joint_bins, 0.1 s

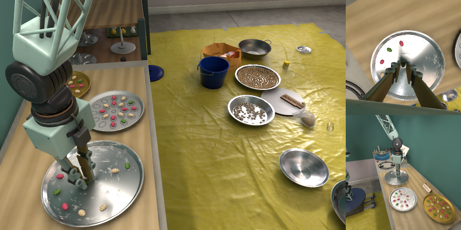R joints -64 51 98 0 31 7, 383 735 48, 0 0 -100, 85 -53 0, 22. Torso joints 147. Camera -53 538 658, 73 -8 -68, -11 -99 0

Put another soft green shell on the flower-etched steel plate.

128 128 128 128 127 128 31 128
